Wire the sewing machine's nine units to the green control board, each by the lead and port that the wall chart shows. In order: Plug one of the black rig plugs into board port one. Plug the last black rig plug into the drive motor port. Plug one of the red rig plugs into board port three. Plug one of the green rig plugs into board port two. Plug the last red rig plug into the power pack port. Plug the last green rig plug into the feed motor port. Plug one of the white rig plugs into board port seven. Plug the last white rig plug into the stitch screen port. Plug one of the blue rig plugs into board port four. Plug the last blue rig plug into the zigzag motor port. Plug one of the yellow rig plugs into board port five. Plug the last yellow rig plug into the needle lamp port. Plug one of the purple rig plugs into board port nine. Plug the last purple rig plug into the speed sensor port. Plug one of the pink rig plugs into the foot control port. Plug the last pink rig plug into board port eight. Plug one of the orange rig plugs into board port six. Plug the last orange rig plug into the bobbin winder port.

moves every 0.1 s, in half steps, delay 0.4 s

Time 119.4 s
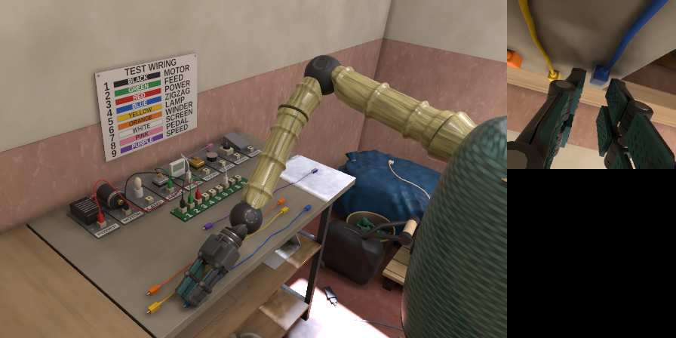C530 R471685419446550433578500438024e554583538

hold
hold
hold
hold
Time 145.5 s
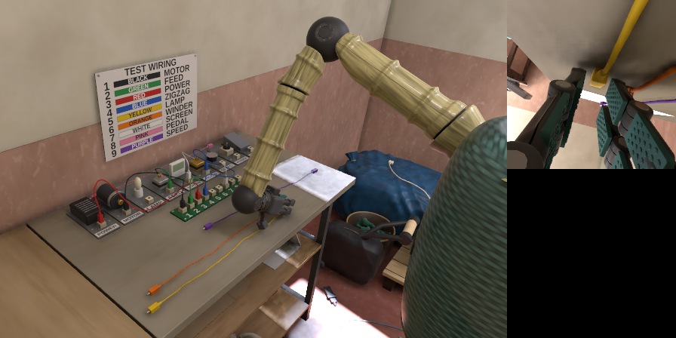C530 R535685519556550566424500565024e550554522

R502500500
hold
hold
hold
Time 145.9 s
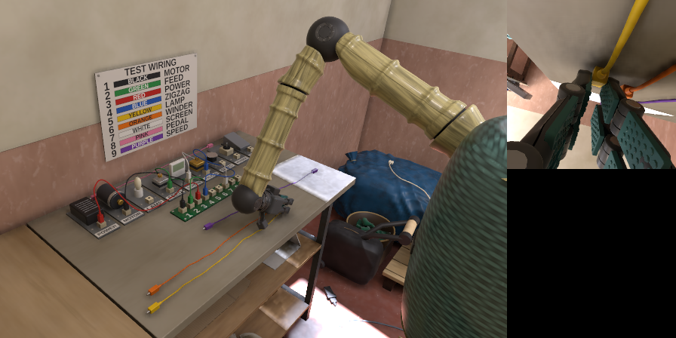C530 R535685519556549566424500565012e550554522

R498478500500500502500
R496458501501504506500e523466505
R488448500500510516500e538456515
R480452503497516525500e548456522
R475458506496520529500e552460527
R475464506496522529500
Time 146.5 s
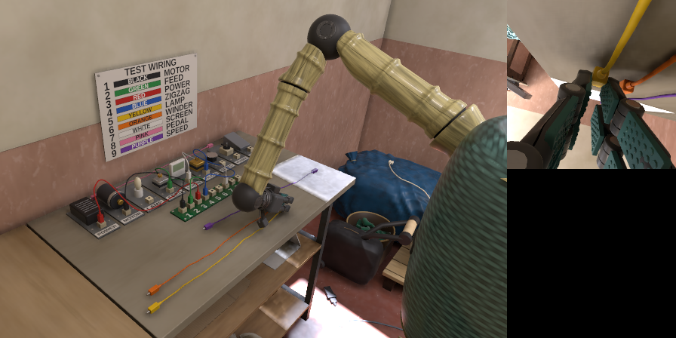C530 R535682520556550566424499565012e550552522

R475464506498522529500
R475464506498520531500
R474464504498520531500e552472525
R477466505496520529500
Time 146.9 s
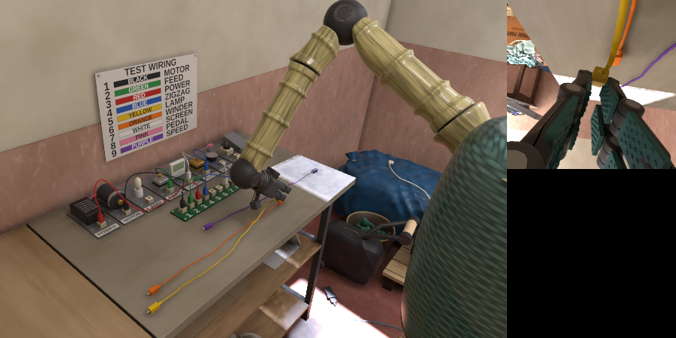C530 R530672520553561558434487574012e560543526

R475466508496520529500
R475468506498520531500
R474470504498520531500
R472470504496520529500e546486522
